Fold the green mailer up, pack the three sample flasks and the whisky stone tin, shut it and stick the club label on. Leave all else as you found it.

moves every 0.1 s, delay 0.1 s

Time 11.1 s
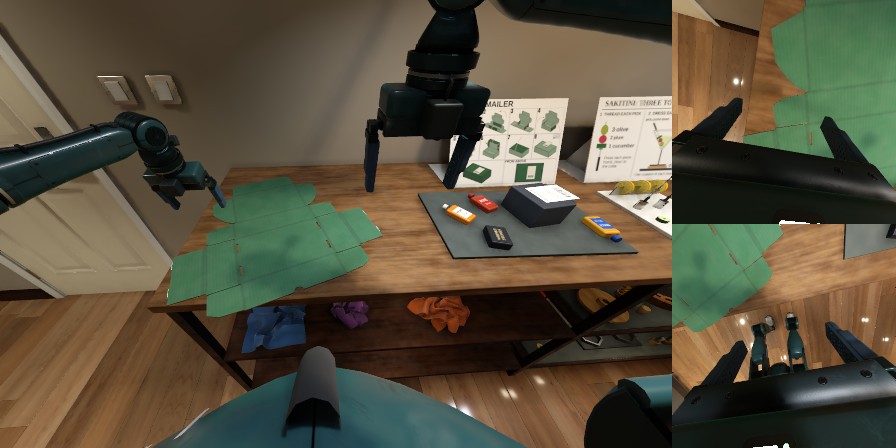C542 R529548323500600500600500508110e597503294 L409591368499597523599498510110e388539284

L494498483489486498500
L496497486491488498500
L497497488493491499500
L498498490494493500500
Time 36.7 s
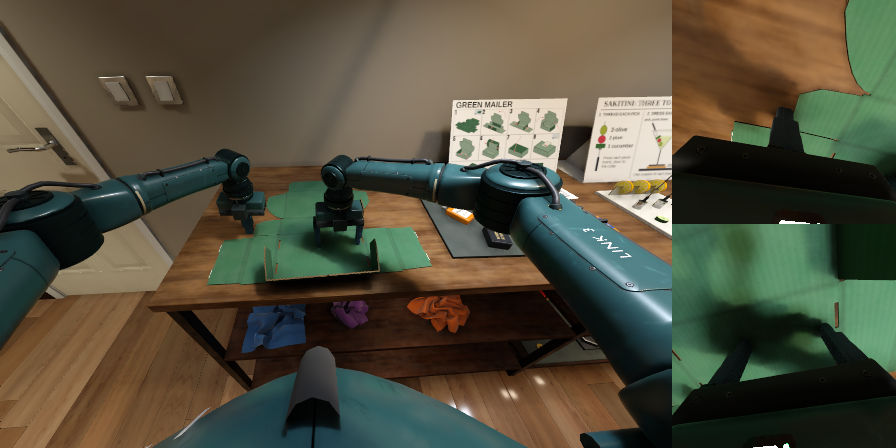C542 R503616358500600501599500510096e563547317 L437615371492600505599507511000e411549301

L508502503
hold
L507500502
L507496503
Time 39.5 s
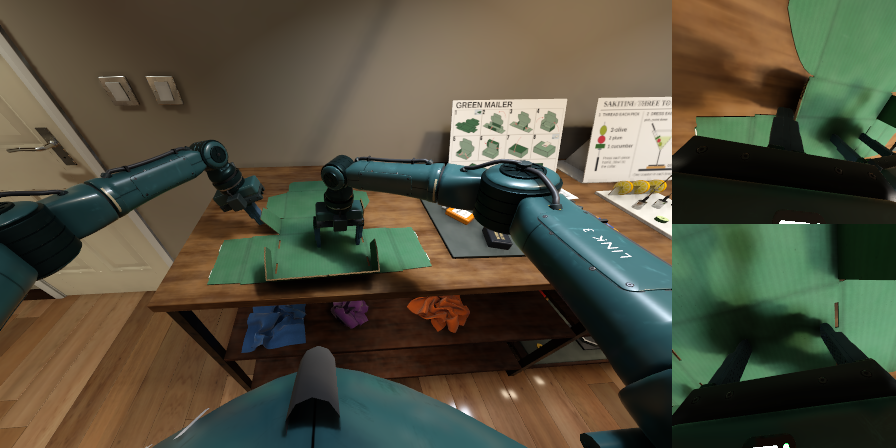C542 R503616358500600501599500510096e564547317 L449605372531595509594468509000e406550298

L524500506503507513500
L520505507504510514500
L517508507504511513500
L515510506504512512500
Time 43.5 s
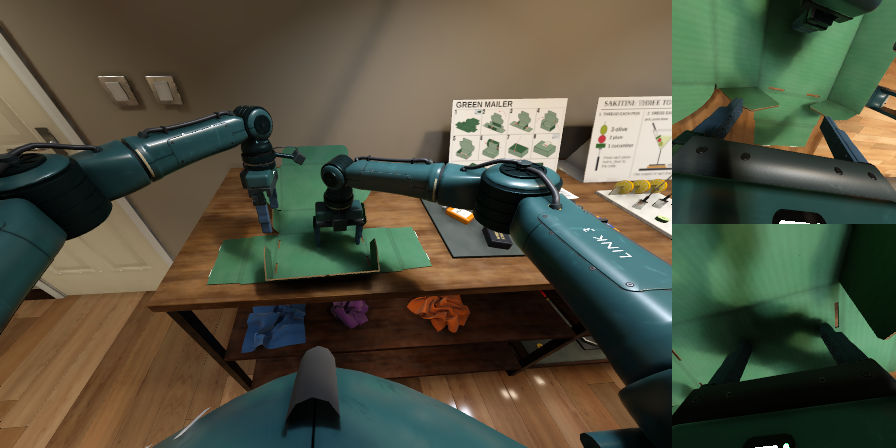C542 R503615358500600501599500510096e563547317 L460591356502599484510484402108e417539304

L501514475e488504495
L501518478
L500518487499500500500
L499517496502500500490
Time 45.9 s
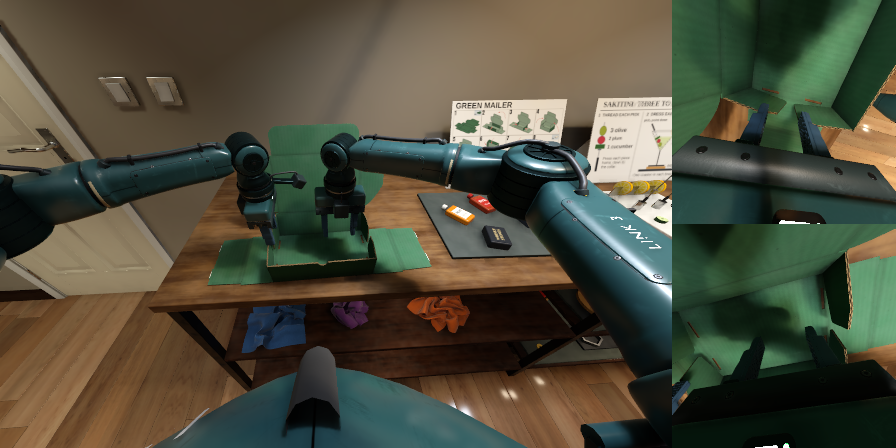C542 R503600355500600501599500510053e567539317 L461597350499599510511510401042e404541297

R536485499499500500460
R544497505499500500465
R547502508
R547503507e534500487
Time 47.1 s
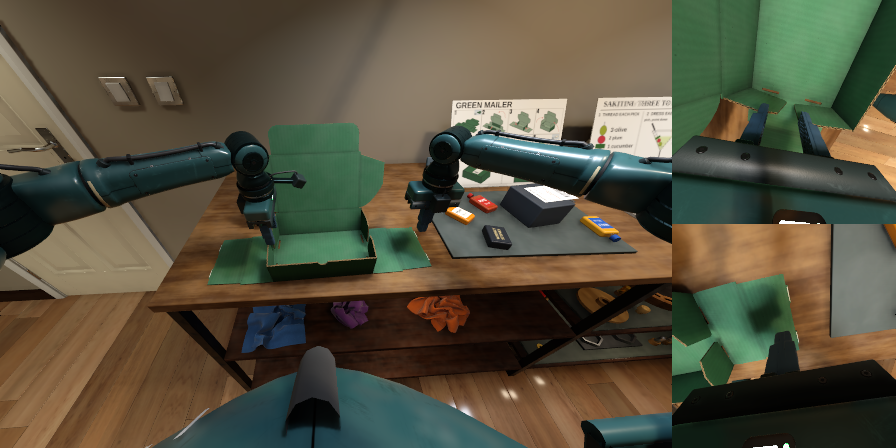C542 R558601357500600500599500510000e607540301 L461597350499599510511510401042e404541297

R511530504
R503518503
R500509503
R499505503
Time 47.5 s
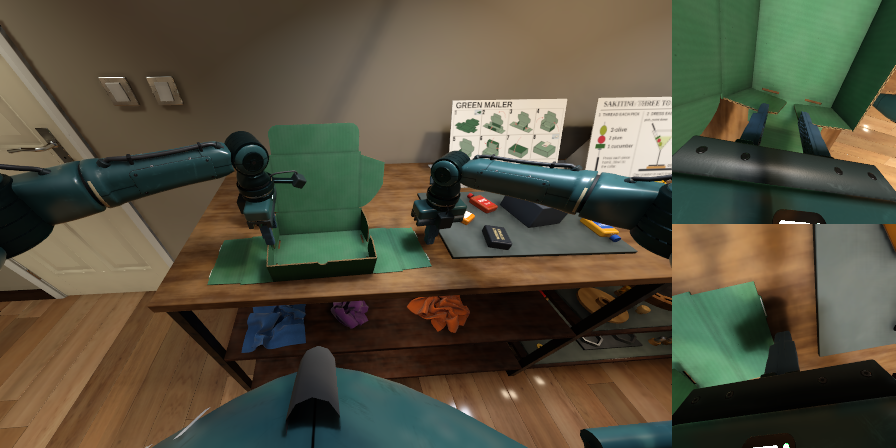C542 R564613358507600501599493510000e607544300 L461597350499600510511510401042e404541297

hold
hold
R499502502
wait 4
R499502503
hold
hold
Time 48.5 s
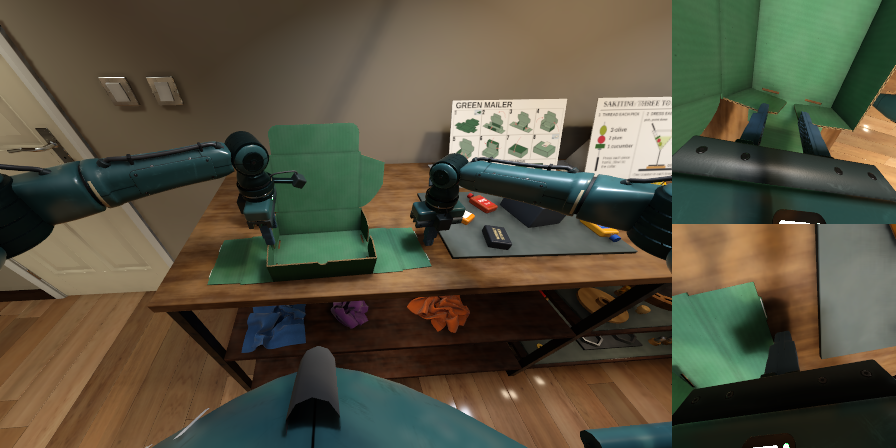C542 R564614358507600501599493510000e606545301 L461597350499599510511510401042e404541297

hold
R498507503e497498503
R497511503
R495508502
R493504502
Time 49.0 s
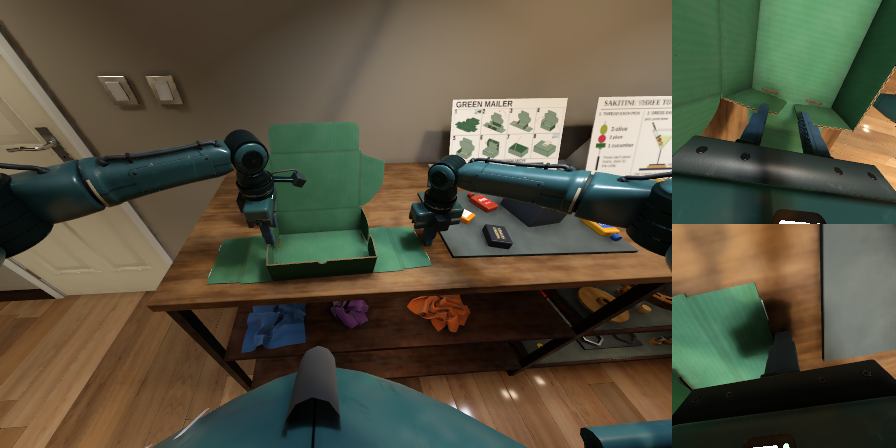C542 R564615358507600501599493510000e606544301 L461597350499599510511510401042e404540297

R492503502500500500500
R493502502
R494501502
R494500502
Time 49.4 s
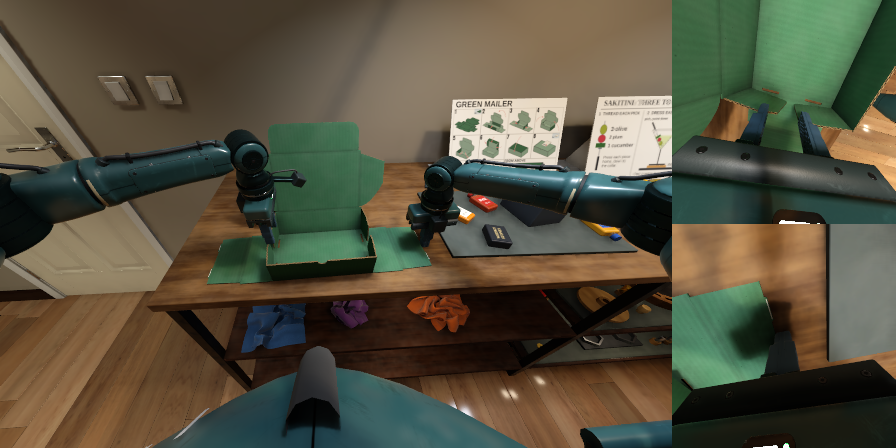C542 R562616358507600501599492510000e604544302 L461597350499599510511510401042e403540297

R494496502
R493492502
R492488502
R490486501
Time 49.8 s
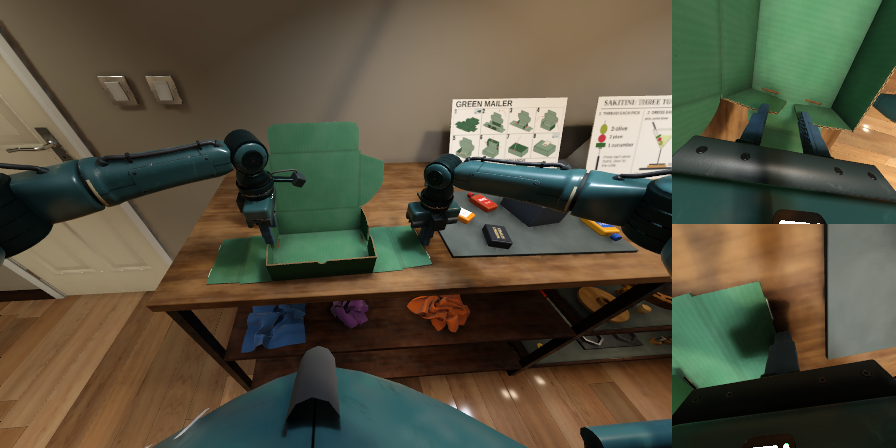C542 R562614358508600501599492510000e604543302 L461597350499600510511510401042e403540297

R487485501
R485486501
R483487501
R484490501
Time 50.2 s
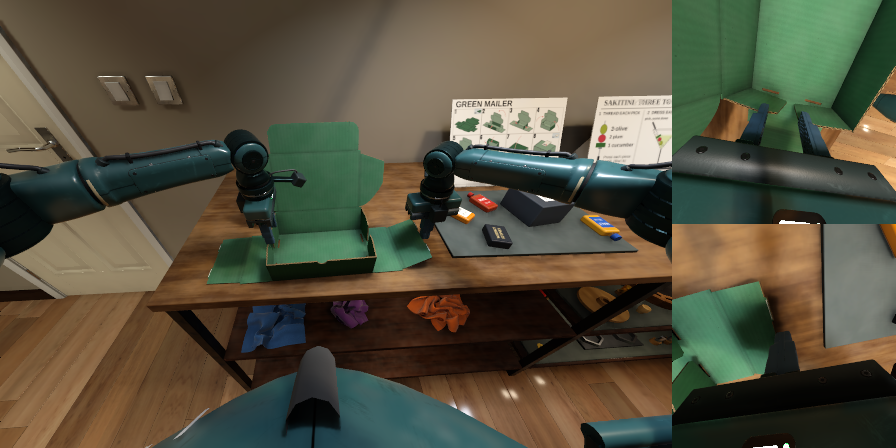C542 R559607358508600501599492510000e604540302 L461597350499599510511510401042e403540297

R497499502
R512509503
R517519504
R513525504
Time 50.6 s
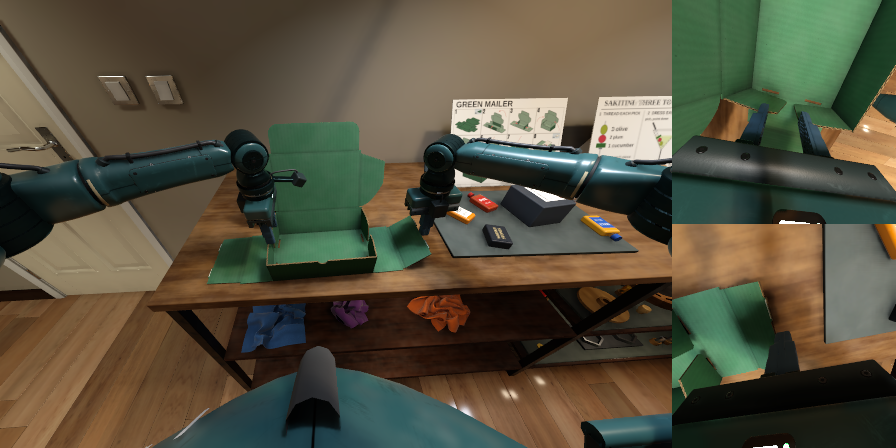C542 R560605358507600501599493510000e605540302 L461597350500599510511510401042e404540297

R506525503e501506499
R499520502
R493512502
R490505501499500501500
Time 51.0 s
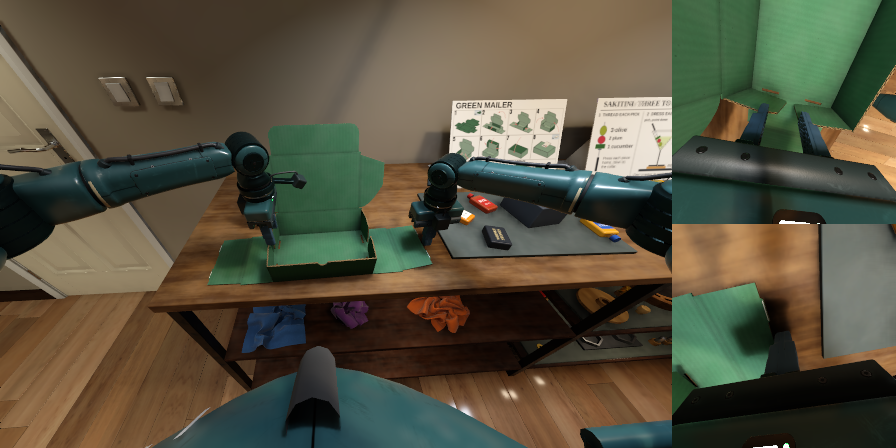C542 R563615358507600501599493510000e605544301 L461598350500600510511510401042e404541297

R488497501499500507500
R483492501498500515500 L498522500496500500494
R480489501498499519500 L498523500
R477488501498499520500 L499525500496500500484
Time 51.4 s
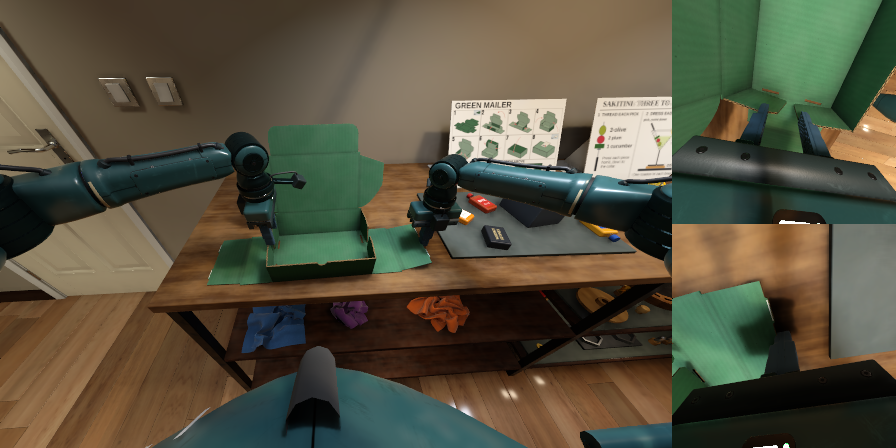C542 R560614358497600500600503509000e606545300 L460598350499600510511510401042e403541297

R478487500498500520500 L499523499
R480486499499500520510 L499520498
R481485501502501519509
R483484502506503517525
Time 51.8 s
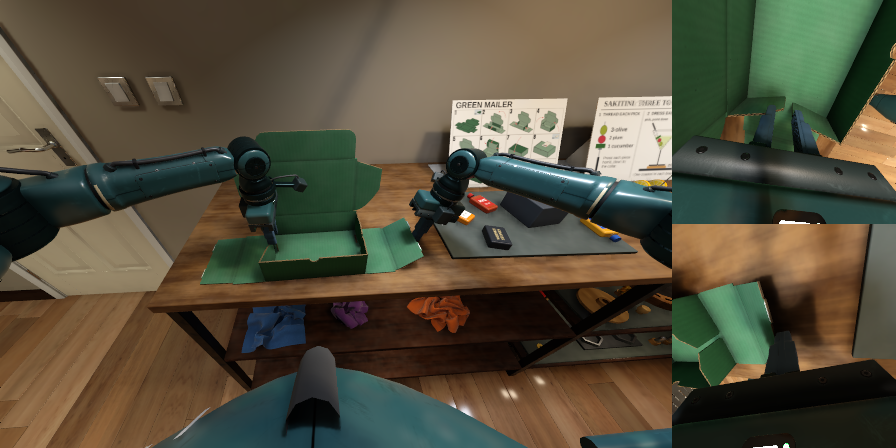C542 R553608357470595497595531510000e610547296 L461600350500600509511509401023e404542297

R484482504510505514500
R485481505512507510530
R484482506514508506500e512494487
R481484506515509503529
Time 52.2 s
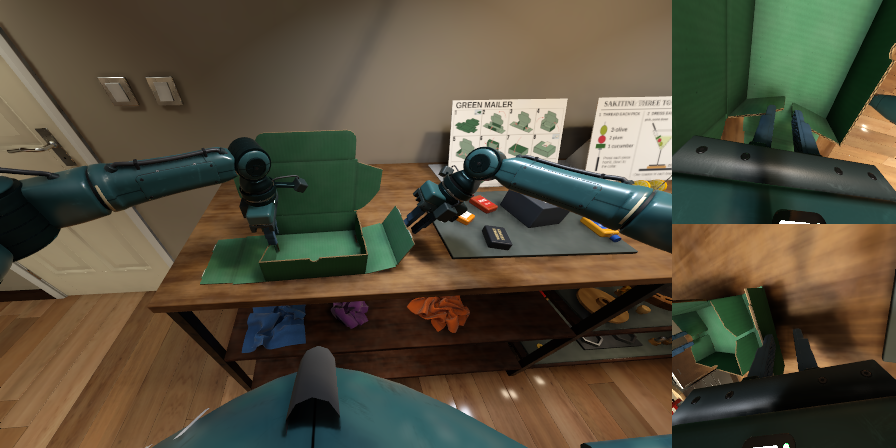C542 R547600358451586513587548509031e617548290 L461600350500600509511509401024e404542297

R479487506515509500500
R477491506515508497521
R472498504514507495500
R469505502513506494500
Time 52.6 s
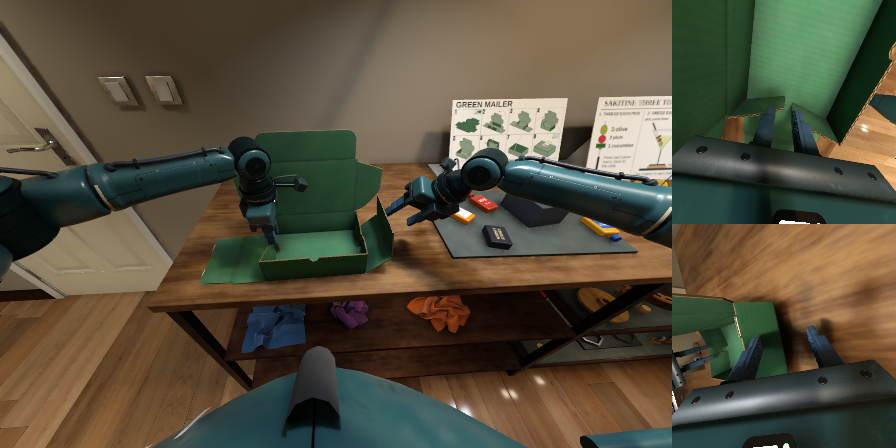C542 R538593360454580538588547509067e619545288 L461600350500600509511509401023e404542297

R470513501509505496500
R473519500505503498500
R484515500502501499500
hold
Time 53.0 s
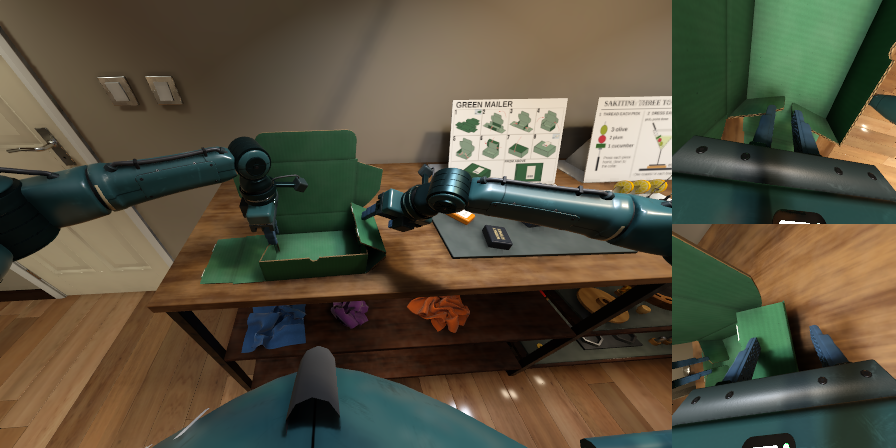C542 R526596359461575554591541509070e612548295 L461600350500600509511509401023e404542297

R499503501500499500497
hold
R500502501499500499500
hold
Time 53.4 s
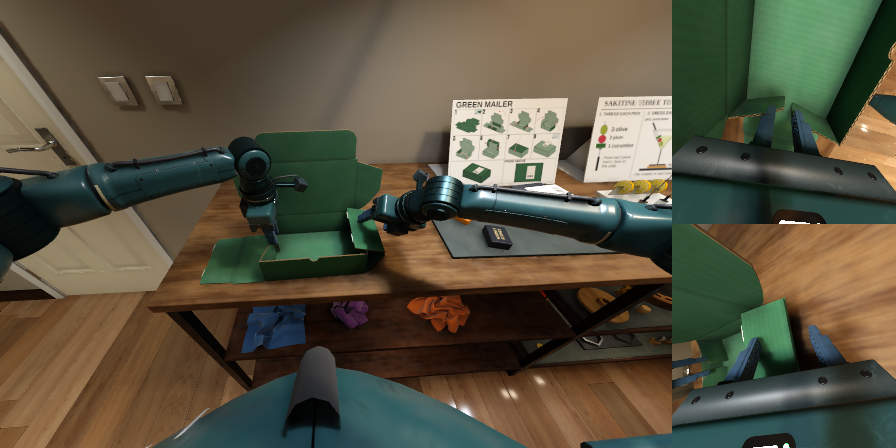C542 R524598359460574554591541510067e612549295 L461600349500600509511509401023e404542297

hold
hold
L494516499
R498502501 L492516500
R494502502 L489516500498500501500
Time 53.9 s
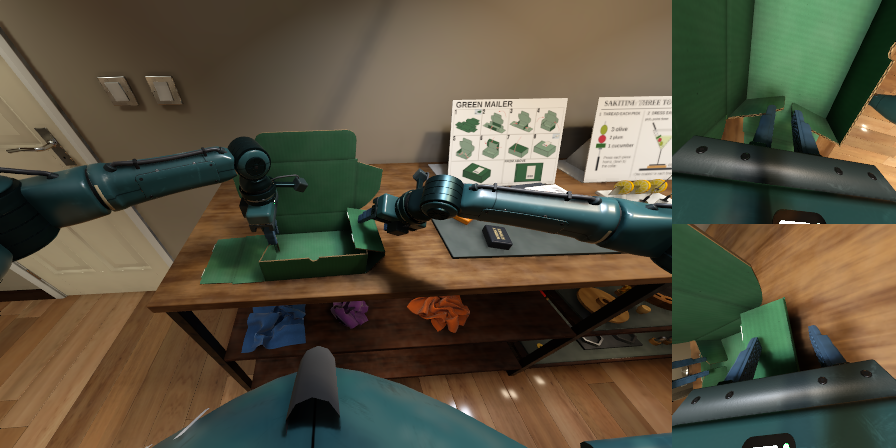C542 R524598359461575554591541509067e612549295 L461600349500600509511508401023e404542297

R491502502e494497506 L487516499
R489502503 L486517499
R489502504 L487518498
R493502503 L490518499
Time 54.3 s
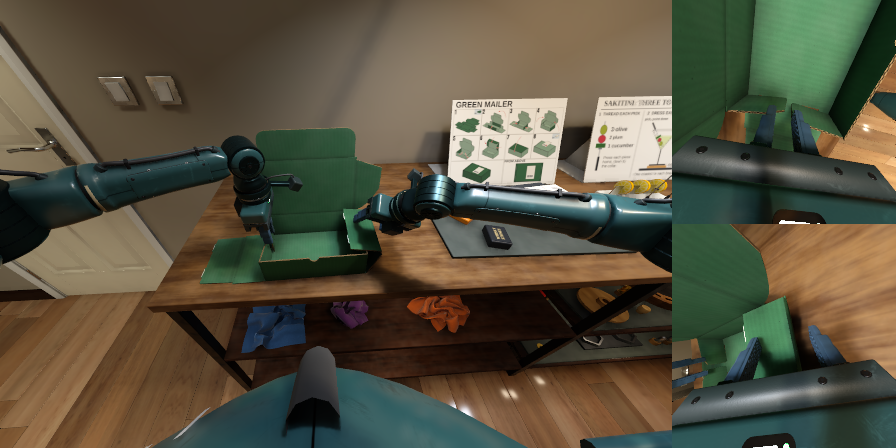C542 R521598359461575554591541509067e610548297 L458599350500600509510509401023e402542296

L493519499
hold
hold
R489503502500500498491
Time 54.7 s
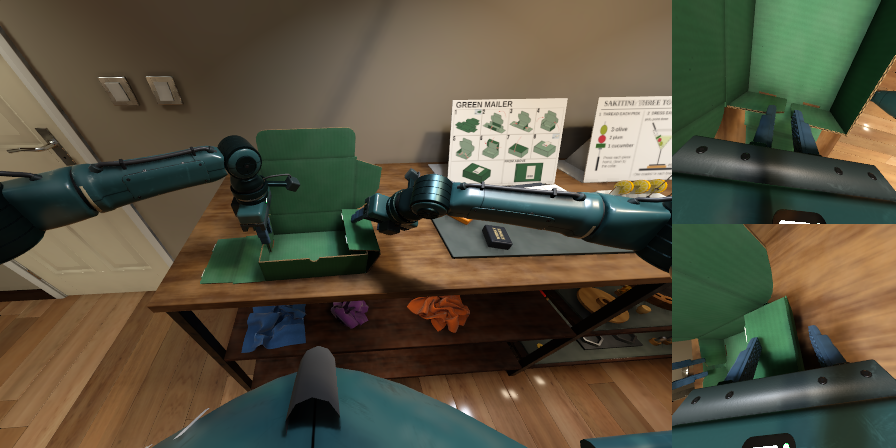C542 R520598360461575554591541509067e609548298 L457599349500600509510509401023e401542296

R479505501500500496500
R478508500500500494500
R482511500500500493500
R488513501500500489500
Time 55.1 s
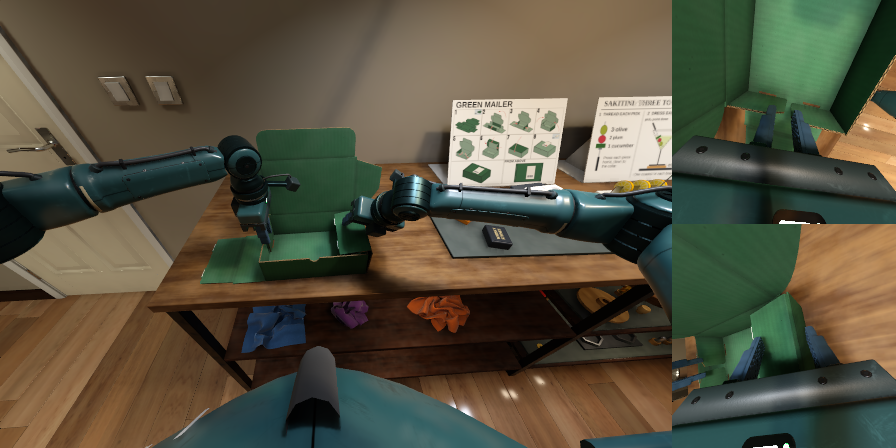C542 R513599359466577554593535510058e603549303 L457599349500600509510509401023e401542296

R494515501500500484490
R499515501498500481500
R499517500495499482490e473492514
R501519499490499485500e477492511
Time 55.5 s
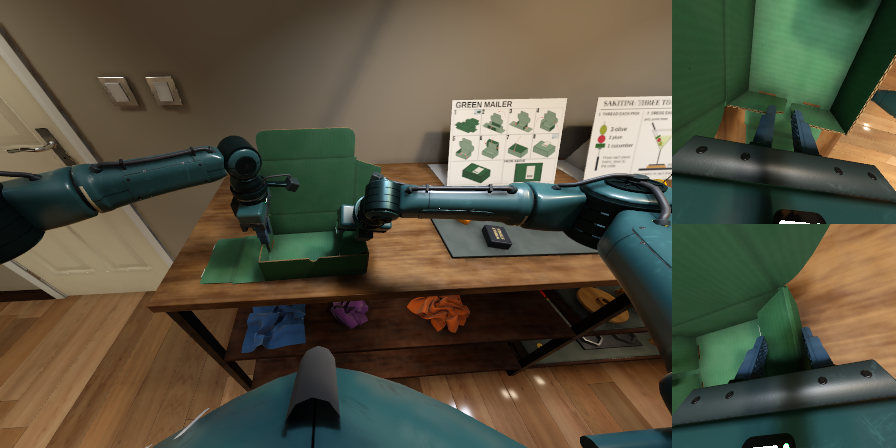C542 R512604359486583554599511509045e592548309 L457599349499600509510509401023e401542296

R501520496486498489490
R504519495483499493500
R503519494482499496490
R505514497487500498482
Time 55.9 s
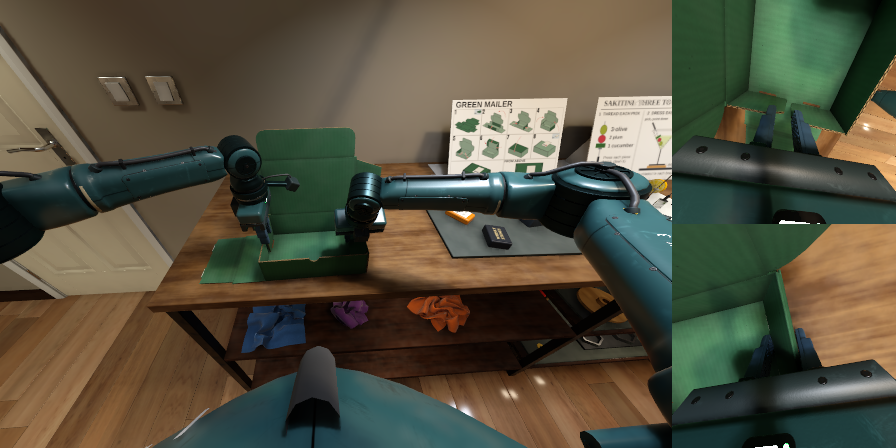C542 R514610357499593537600497509030e584545313 L457599349499600509510509401023e401542296

R506511498491500499490
R505508499495500499490
R505505501498500498491
R504503501499500498492
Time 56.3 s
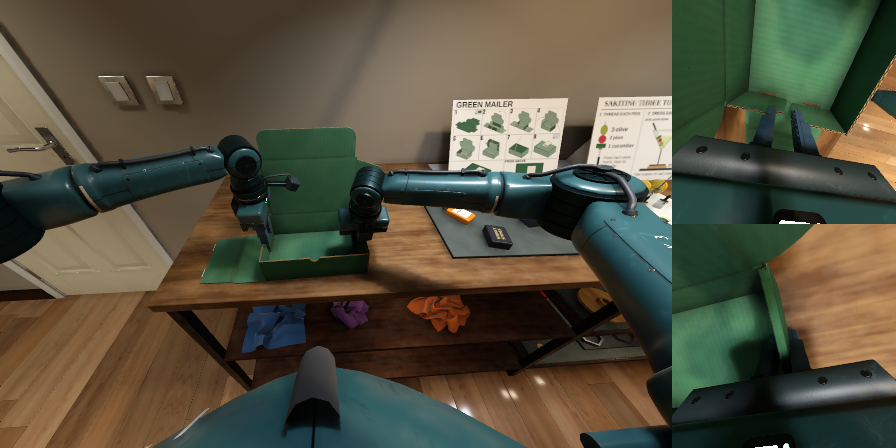C542 R517612356499596527599498510013e584547312 L457599349500600509510509401023e401542296

R503503501499501498494
R502503501499501498495
R502503501499500498495
hold
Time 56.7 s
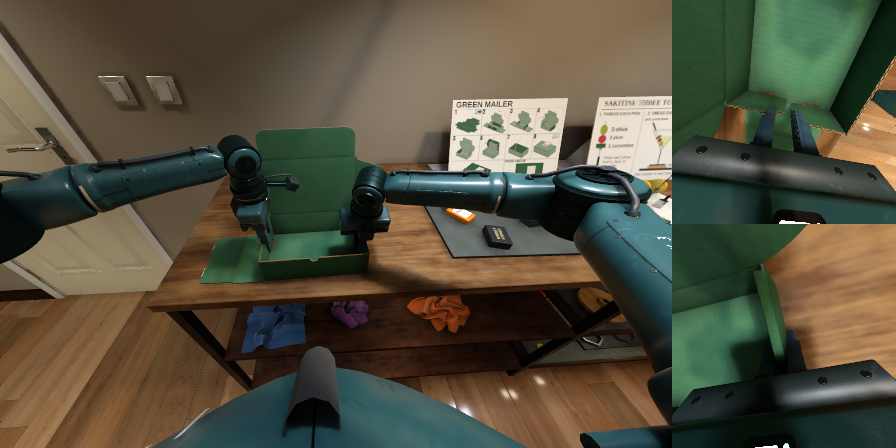C542 R517612356499596527599499510009e585547312 L457599349499600509510509401023e401542296

hold
hold
hold
hold
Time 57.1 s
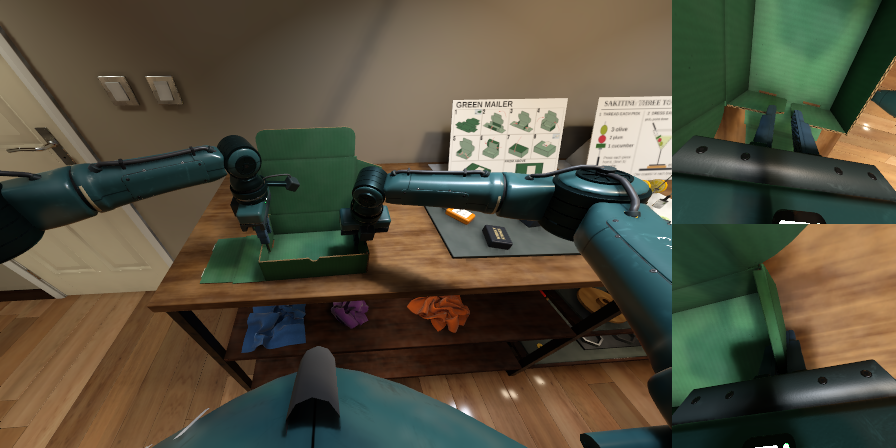C542 R517612356499596527599499511008e585547312 L457599349500600509510509401023e401542296

R501502503507501499504
R501501504515501501507
R501499505520501502500
R501499506519501502500
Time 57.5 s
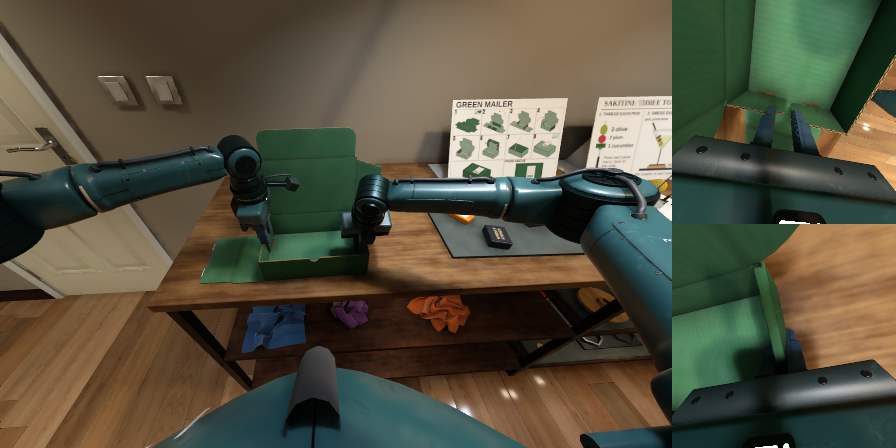C542 R517612356497592539599499510009e587547311 L457599349500600509510509401023e401542296

R501504506511501502500
R501509505
R501515505e499504500
R501519504
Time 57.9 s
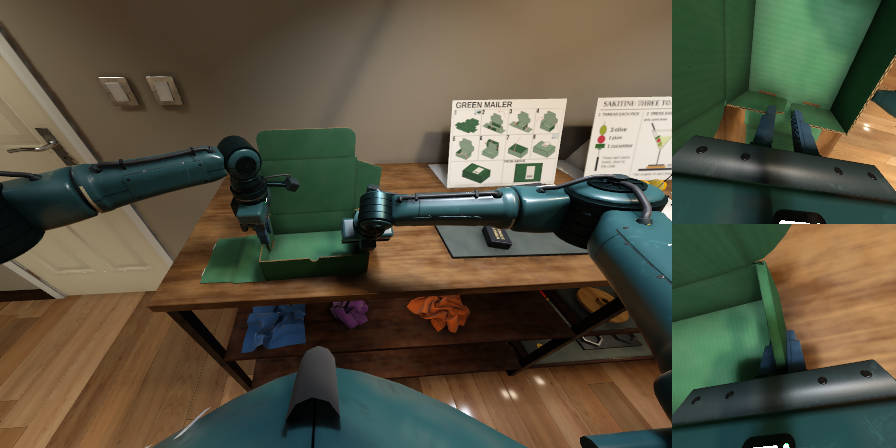C542 R517612357495587550599500510009e590549311 L457599350500600510510510401023e401542296

R501520504
R501520504501500500500
R501519504
hold
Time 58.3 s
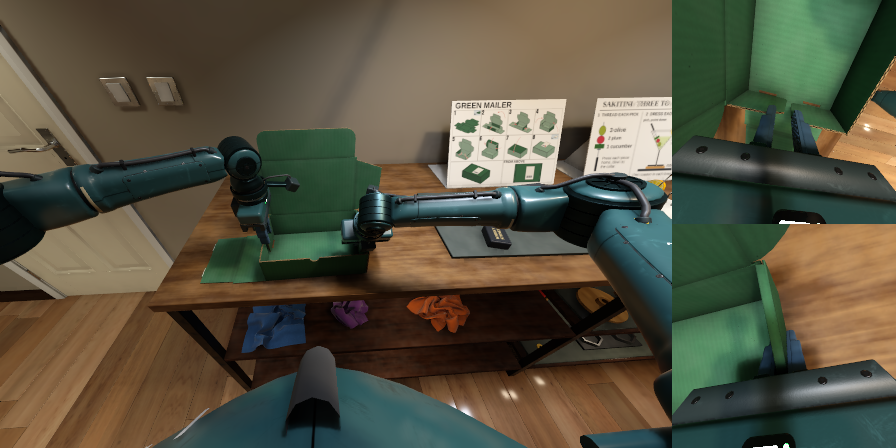C542 R517613358495586550599500510009e589548311 L457599350500600510510510401023e401542296

hold
R499503503499500500500
hold
R499502504
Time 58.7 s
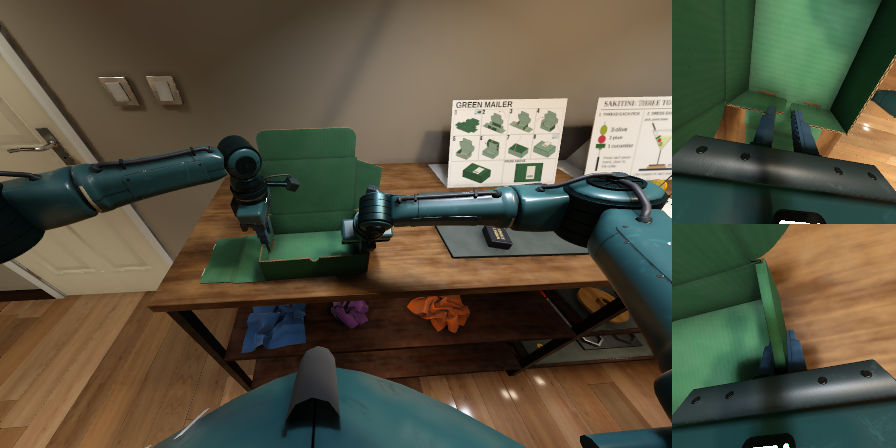C542 R517613357495587549599499510010e589548310 L457599349499600509510509401023e401542296

hold
R499502502500500500500
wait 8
R499502502500500500510
R499502502500500500504
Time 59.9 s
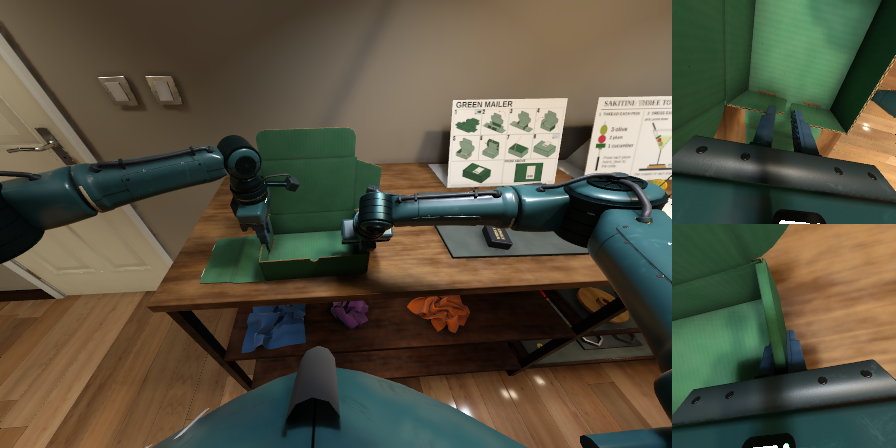C542 R517613357495587549599500510009e589548310 L457599349499600509510509401023e401542296

R500507503
R501518504502501500500
R502524504
R502527503
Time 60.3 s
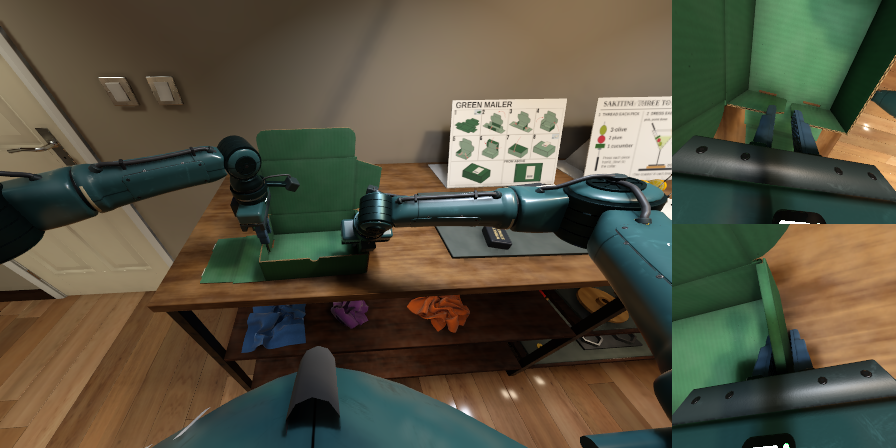C542 R516613358494586551599501510019e590549311 L457599350499600510510510401023e401542296

R503529503501501499500
hold
R503528504 L498519500
hold
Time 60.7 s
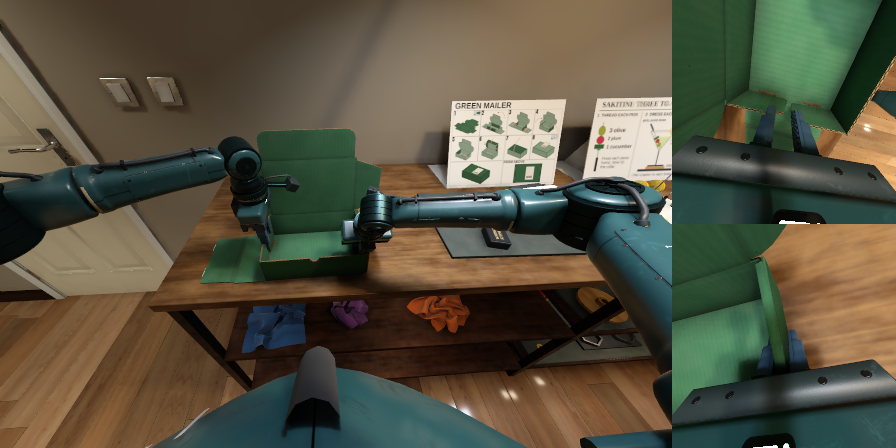C541 R516614358493587549599502510013e590550311 L457599350499599510510510401023e401542297

hold
hold
hold
R503523505504501498496 L499508500
R503519505504501498494 L499497500496499500477
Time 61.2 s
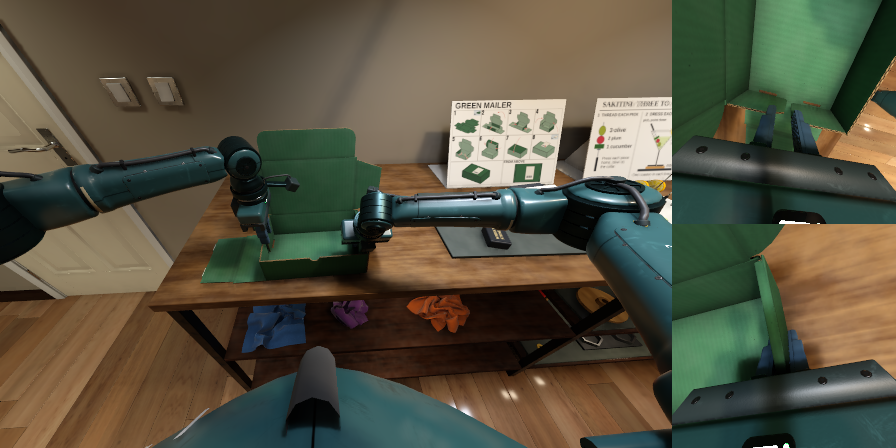C541 R516614358493587548599502510013e590549311 L457599350499599510510510401023e401542297

R502515506 L497488500497496499500
R501512506 L493481501498492499500
R501511506 L488488501498487499500
R501511506504500500497 L484498501498484499500
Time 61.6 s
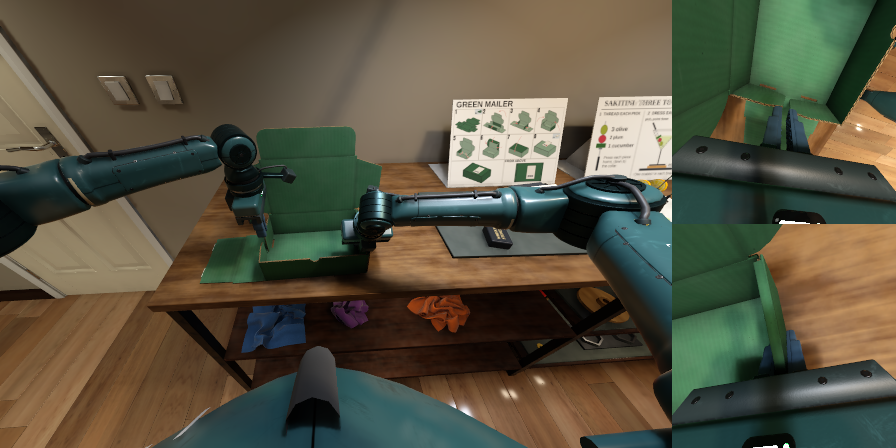C542 R517613357495588548599500510009e590549310 L455594348499600507516507402004e400540295

L482503500497483500500
L481503500497482500500
L482504500498482499500
L482504500498482499500e490500492
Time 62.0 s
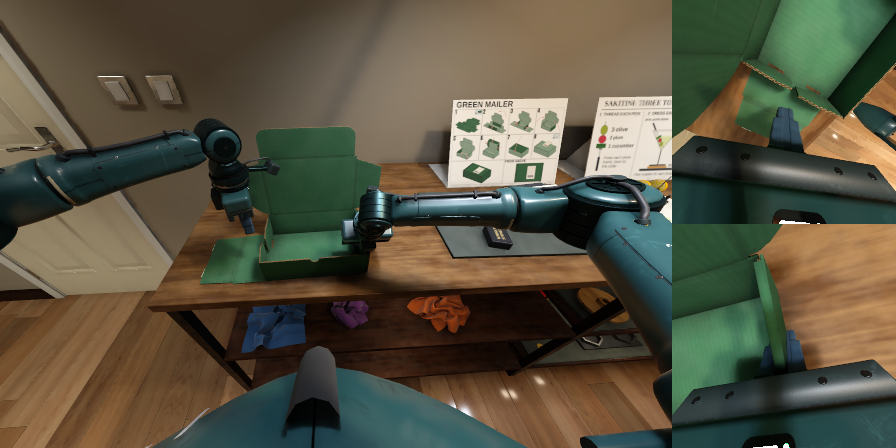C542 R517614357495588548599500511009e590549310 L448593348499600503541503409000e397540292

L483505499498482500500e491497492
L482506499499482500500
L482506500499483500500
L482506500499482499500
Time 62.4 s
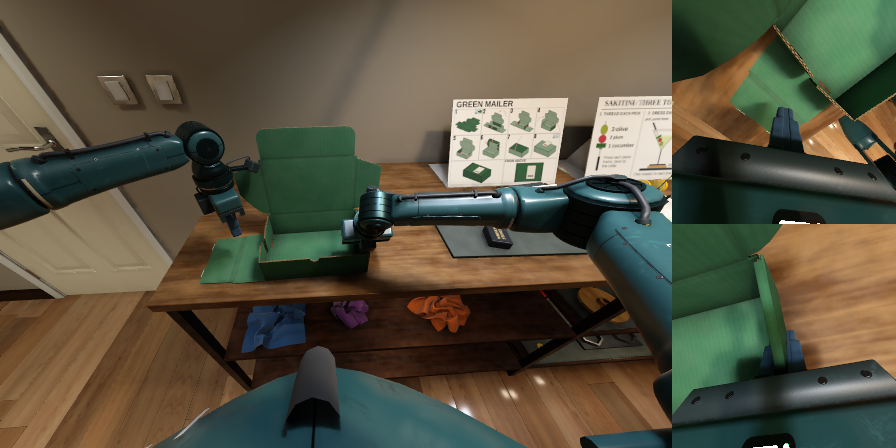C542 R517613357495588548599500511009e590549310 L440594346500600501565501424000e393539289

L483507500499482500500
L483508500499482500500
L482509500500482500500
L482509500500482500500
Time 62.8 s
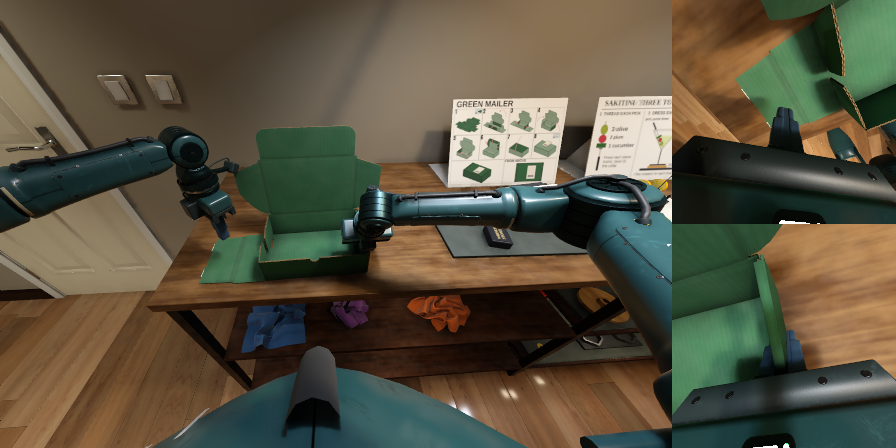C542 R517613357495588548599500511009e590549310 L433596346500600500583500444000e389541285

L483509500500483500500
L483509500500483500500
L483509499499482500500
L483510500499482501500
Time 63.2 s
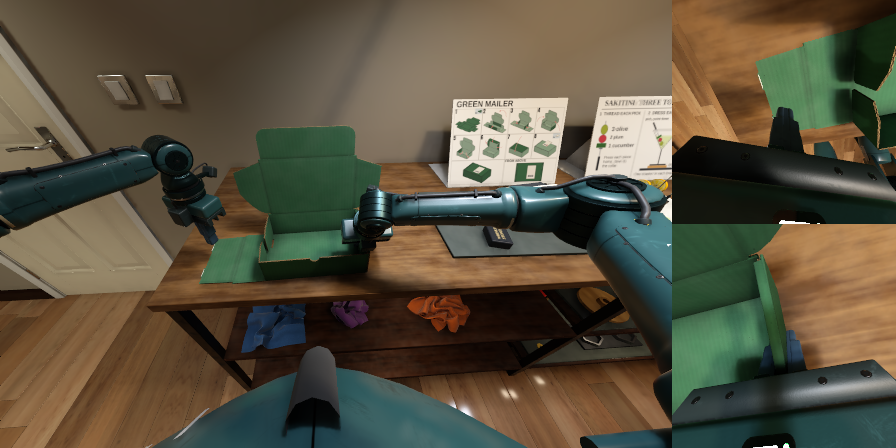C542 R517613357495588548599500511009e590549310 L425600345500600501595500468000e385542281

L484513500500482502500e495500494
L485516500500483503500
L488518501500483504500
L490521500500484505500
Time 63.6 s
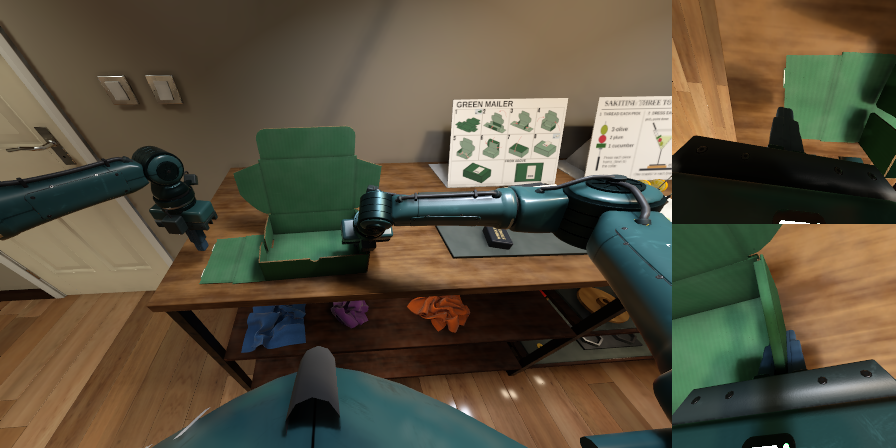C542 R517613357495588548599500511009e590549310 L418605344498600500600502495000e384543279

L494518501500490503500
L498514501500497501500
L500509501
L501504502
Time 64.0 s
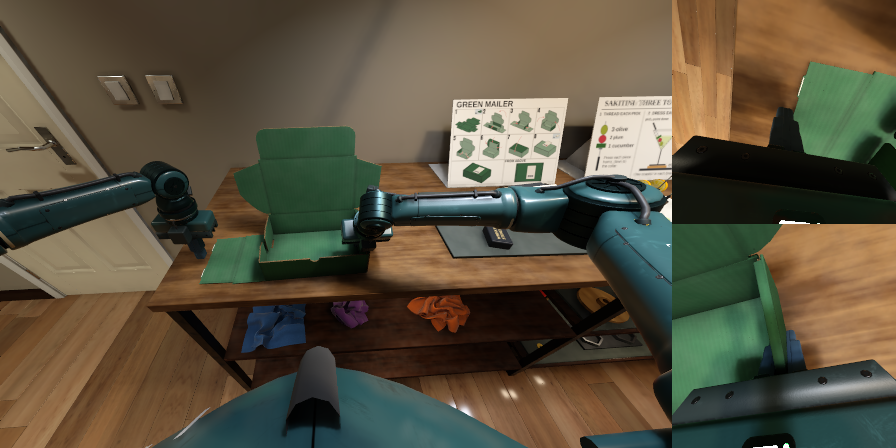C542 R517613357495588548599500511009e590549310 L415612344493600499599507511000e384546279

L501502502
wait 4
L500501501
hold
hold
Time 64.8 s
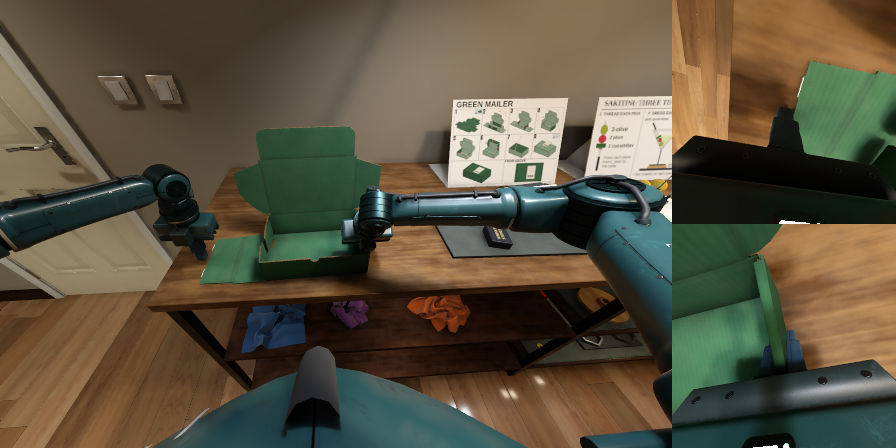C542 R517613357495588548599500511009e590549310 L415613344493600500599507511000e384546279

L500505501
L500509500500499500500
L503508500
L506504501
L508502502499500500500
